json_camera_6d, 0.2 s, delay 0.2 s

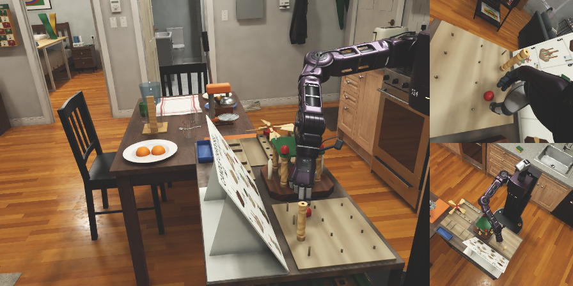R 262 152 969, 14 82 56, -42 56 -72, 34, tips 13 16 104, 20 62 105, 5 63 105, -9 34 55, -18 33 49. Base. Camera 617, -5 -91 -40
{"arm": {"position": [0.262, 0.152, 0.969], "rotation": [0.897, 0.130, -0.423, -0.419, 0.559, -0.715], "gripper": 0.034, "thumb": [0.013, 0.016, 0.104], "index": [0.020, 0.062, 0.105], "middle": [0.005, 0.063, 0.105], "ring": [-0.009, 0.034, 0.055], "little": [-0.018, 0.033, 0.049]}, "base": [0.000, 0.000, 0.000]}

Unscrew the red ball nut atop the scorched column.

{"arm": {"position": [0.258, 0.047, 0.950], "rotation": [0.528, 0.309, -0.791, -0.779, 0.547, -0.306], "gripper": 0.034, "thumb": [0.013, 0.016, 0.104], "index": [0.020, 0.062, 0.105], "middle": [0.005, 0.063, 0.105], "ring": [-0.009, 0.034, 0.055], "little": [-0.017, 0.033, 0.049]}, "base": [0.000, 0.000, 0.000]}
